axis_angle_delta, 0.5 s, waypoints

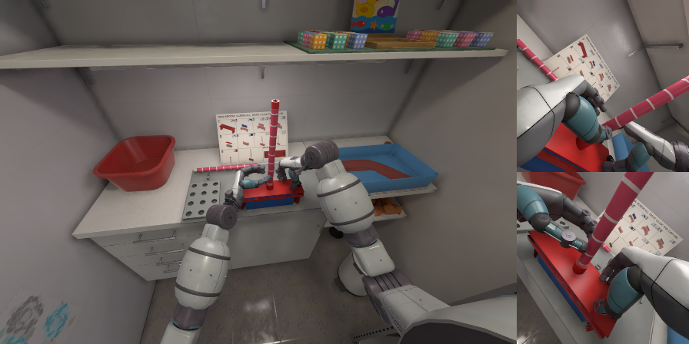R 641 -216 992, 0 0 -100, 92 40 0, 44, tips 21 26 153, 30 91 155, 6 91 154. L 646 -108 1056, 30 -95 0, -95 -30 0, 36, tips 21 -28 154, 30 -83 154, 6 -84 154. Base. Head -8 42. Camera 112 -10 1552, 74 -10 -67, -14 -99 0

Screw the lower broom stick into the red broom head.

right position: 0.0 0.0 -1.6; rotation: -0.67 0.73 0.10 0.5; gripper: 5.2; thumb: 0.0 -0.5 0.1; index: 0.0 0.5 0.1; middle: 0.0 0.0 0.0
left position: -1.9 -2.5 -0.2; rotation: -0.13 0.94 0.31 0.2; gripper: 3.0; thumb: 0.1 -0.6 -0.1; index: 0.0 0.0 0.0; middle: 0.0 0.1 0.0
base: 0.0 0.0 0.0
